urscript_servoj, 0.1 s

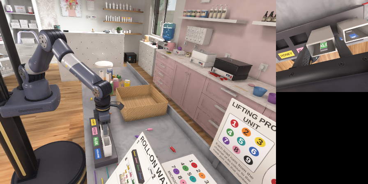R joints 51 57 58 0 66 -51, 423 -455 121, 0 0 -100, -2 -100 0, 57. Torso joints 581. Base. Camera 348 -1033 645, 35 81 -47, 93 -36 7
servoj([0.8969, 0.9886, 1.0084, 0.0006, 1.1452, -0.8815])
rq_move(123)
set_torso([0.581])
set_base([0.000, 0.000, 0.0000])

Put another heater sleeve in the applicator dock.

servoj([0.8969, 0.9970, 1.0115, 0.0006, 1.1339, -0.8814])
rq_move(148)
